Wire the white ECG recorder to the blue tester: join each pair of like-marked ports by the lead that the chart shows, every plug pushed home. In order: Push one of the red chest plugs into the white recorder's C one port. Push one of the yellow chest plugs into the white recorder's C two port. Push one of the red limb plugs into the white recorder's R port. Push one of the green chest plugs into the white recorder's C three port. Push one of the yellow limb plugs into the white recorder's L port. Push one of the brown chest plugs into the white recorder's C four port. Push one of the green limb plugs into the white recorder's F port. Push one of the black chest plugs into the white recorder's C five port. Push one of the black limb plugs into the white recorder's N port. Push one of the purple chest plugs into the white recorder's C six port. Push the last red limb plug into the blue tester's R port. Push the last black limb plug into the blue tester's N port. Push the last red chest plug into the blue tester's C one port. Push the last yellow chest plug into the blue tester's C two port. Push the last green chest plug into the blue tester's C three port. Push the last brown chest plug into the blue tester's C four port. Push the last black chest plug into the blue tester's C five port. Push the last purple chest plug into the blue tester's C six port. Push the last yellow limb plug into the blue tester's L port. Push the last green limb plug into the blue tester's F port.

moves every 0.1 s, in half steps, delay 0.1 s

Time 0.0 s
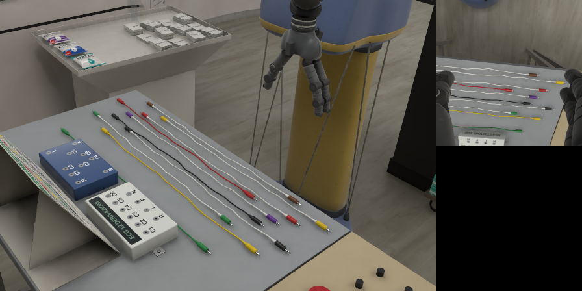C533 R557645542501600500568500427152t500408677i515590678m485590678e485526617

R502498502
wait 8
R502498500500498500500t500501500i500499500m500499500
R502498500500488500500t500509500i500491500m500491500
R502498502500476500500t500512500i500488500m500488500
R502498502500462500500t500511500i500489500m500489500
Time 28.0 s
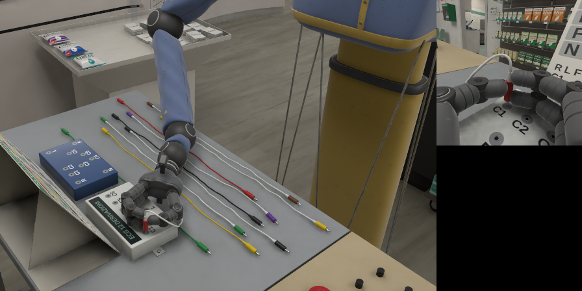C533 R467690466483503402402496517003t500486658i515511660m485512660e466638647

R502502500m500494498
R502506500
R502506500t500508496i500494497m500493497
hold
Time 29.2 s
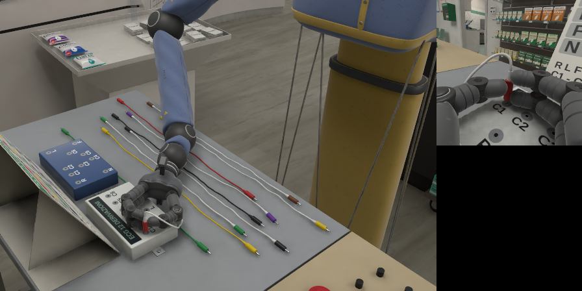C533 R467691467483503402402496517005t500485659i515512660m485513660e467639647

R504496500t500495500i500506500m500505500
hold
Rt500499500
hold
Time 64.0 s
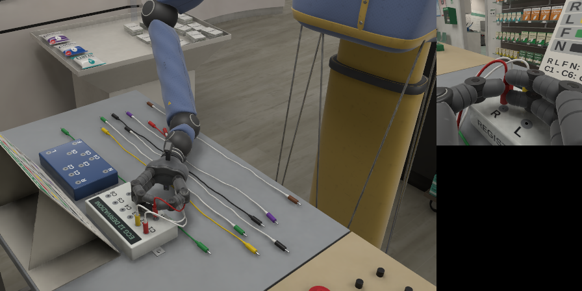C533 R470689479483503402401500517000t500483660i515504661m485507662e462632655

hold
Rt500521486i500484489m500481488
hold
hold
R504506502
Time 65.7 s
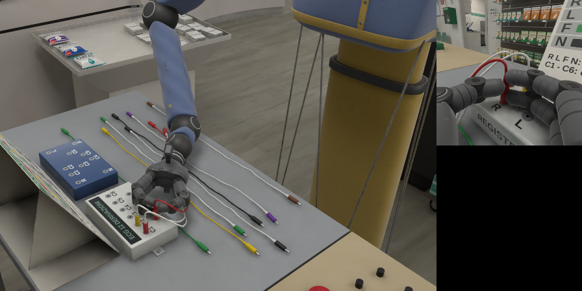C533 R470691479483503402401500517000t500483660i515504661m485506662e462632654

Rt500519488i500487490m500484489
Rt500510494i500498495m500496494
Rt500499499i500512499m500510498
Rt500495500i500513498m500513498
Rt500493500i500516500m500514499
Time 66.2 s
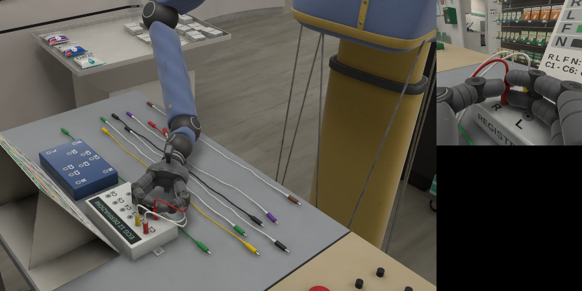C533 R471691479483503402401500517004t500483659i515509659m485510660e462632654

Rt500494500i500509500m500509500
Rt500498499m500503500
Rt500501499
R504494504
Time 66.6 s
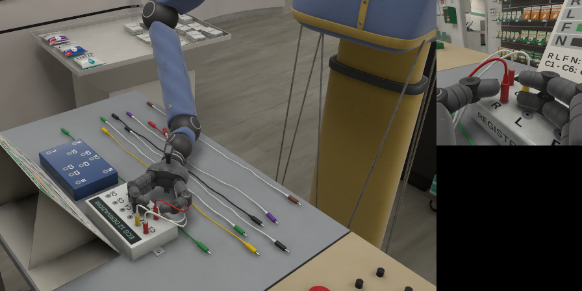C533 R470692480483503402401500517021t500477658i515521660m485521660e462632654

R507492515
R506492523
R508490525
R506492519
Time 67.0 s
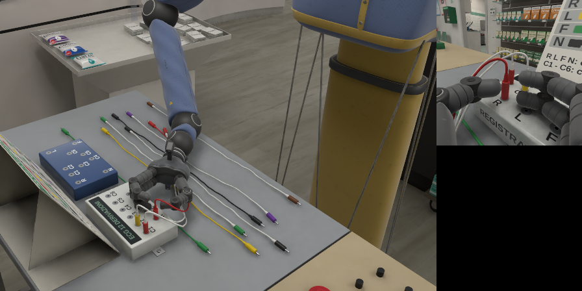C533 R471690483483503402402500517020t500478658i515521660m485521660e461631658

hold
hold
hold
R503472506508500499500t500501500e479470512
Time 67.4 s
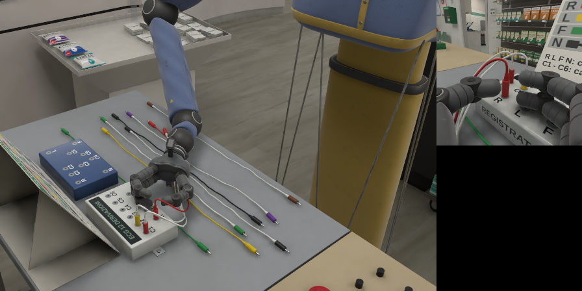C533 R471690484483503402401500517020t500478658i515521660m485521660e461631659

R505442515518500498500t500505498i500497499m500497499e459442528
R504412522528500497500t500502500i500499500m500499500e444414543
R509400527535498495500t500505498i500496499m500496499e437398546
R514406521537488496500t500499501i500499501m500499501e432384536
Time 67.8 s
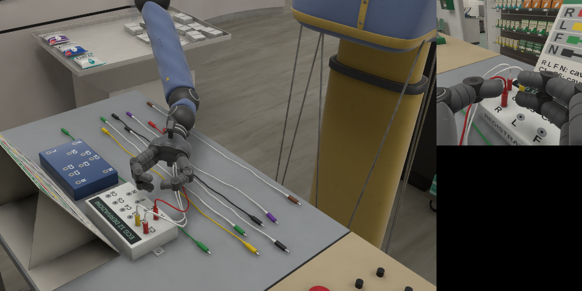C533 R472675489483521404402500518015t500481657i515519659m485519659e451615666

R517426514539476496500t500502500i500498500m500498500
R517442508538466498500t500498502i500500501m500501501
R522464502538456500500t500498501
R524482496538448502500
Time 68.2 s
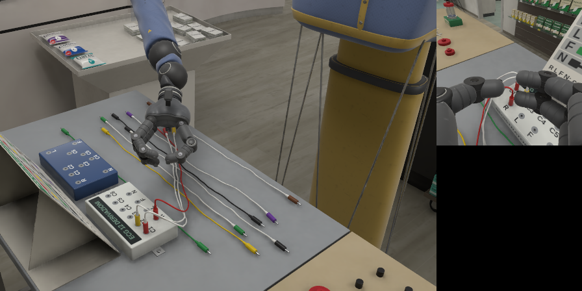C533 R477664490503545411400499496014t500481658i515518660m485518660e440594667

R527490491540444506500
R529492489539440510500e457428405
R533492487539438512500
R533492487540438518500
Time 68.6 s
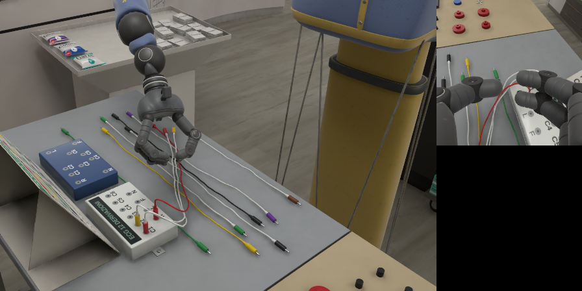C533 R483663489532567432410498456016t500480659i515518660m485519660e432581650

R538492486540436524500
R538490484535432528500e487430324
R540492484531430529500e500426319
R542494486527430533500e514430320
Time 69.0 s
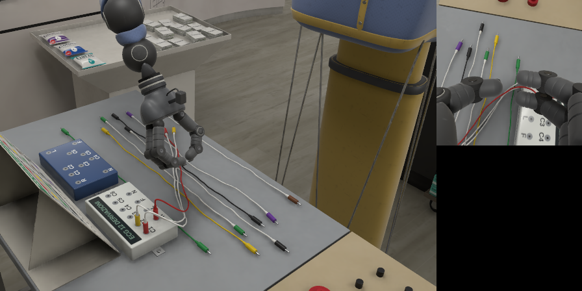C533 R491663487541585468441498419016t500480659i515518660m485519660e429568617

R544498486521428532500e525432330
R541502488515426532500
R539504488509424529500
R539506490506424525500
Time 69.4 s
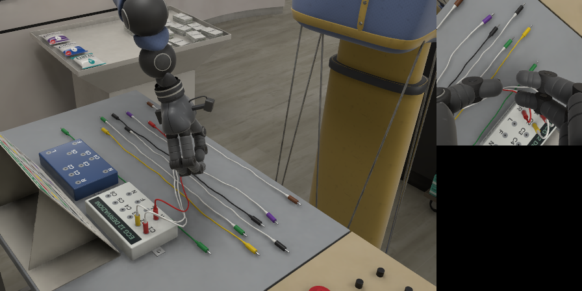C533 R498664485532595493484498401016t500480659i515518660m485519660e432558593

R537510490502424520500e545464388
R535514489500422516500e543466406
R537516492499422512500e545452408
R535516491497422510500e545442414
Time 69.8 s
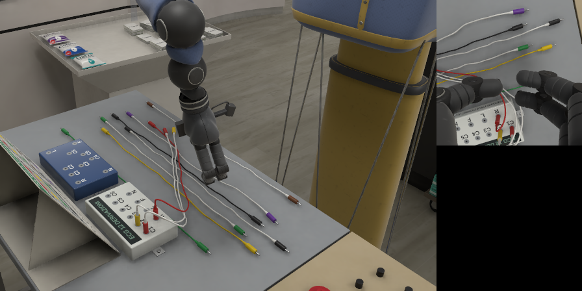C533 R505669484517598509546500411016t500480659i515518660m485519660e443547566

R533514491495422508500e545448426
R533516495495422508500
R531514493493424505500
R532522497494424503500e530488457
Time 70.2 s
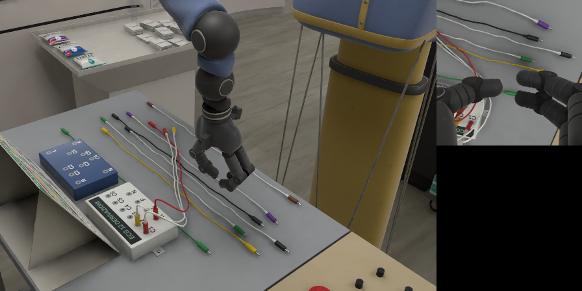C533 R512673482507599511587500451016t500480659i515518660m485519660e451539552

R531516495492422503500e528480463
R533516495492422503500
R533516495492424501500e514510481
R533518495490424499500
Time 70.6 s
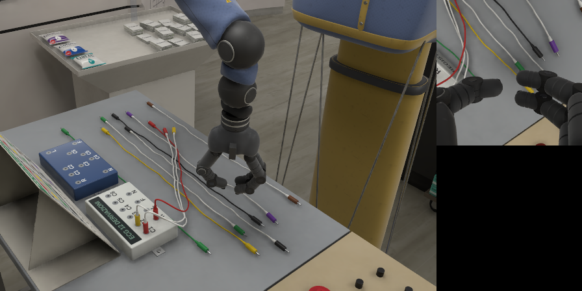C533 R518677481500600507600500506016t500480659i515518660m485519660e457537545

R530520497490424497500
R529522495492424497500e512494485
R524532496494436497500e512502485
R516544498496464498500
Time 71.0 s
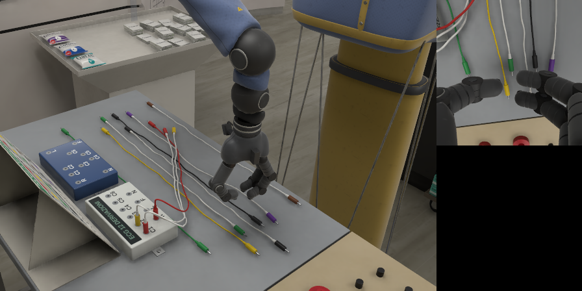C533 R523682480499600501583500556016t500480659i515518660m485519660e459537542

R508546501498488500500
R502524500498498500500
hold
hold
